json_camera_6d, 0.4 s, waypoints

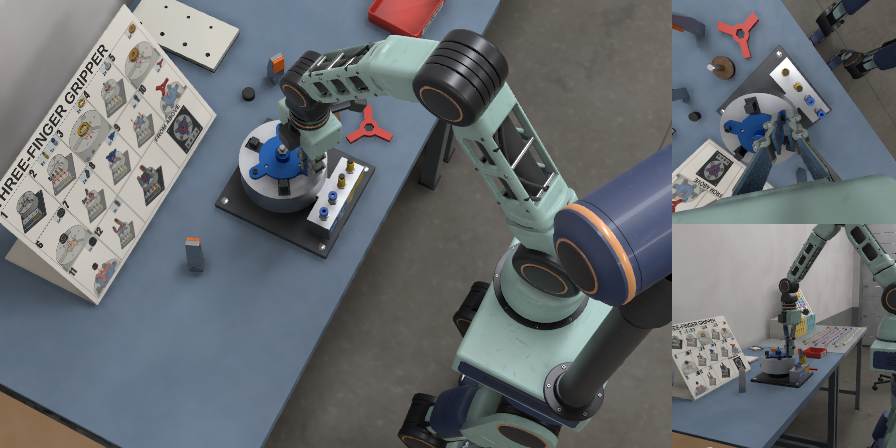R -42 -101 1912, -1 39 92, 59 74 -32, 9. Base. Camera 1849, 1 -39 -92
{"arm": {"position": [-0.042, -0.101, 1.912], "rotation": [0.808, -0.539, 0.238, 0.589, 0.744, -0.315], "gripper": 0.009}, "base": [0.000, 0.000, 0.000]}

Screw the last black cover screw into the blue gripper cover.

{"arm": {"position": [-0.043, -0.102, 1.912], "rotation": [0.808, -0.540, 0.235, 0.589, 0.746, -0.312], "gripper": 0.024}, "base": [0.000, 0.000, 0.000]}
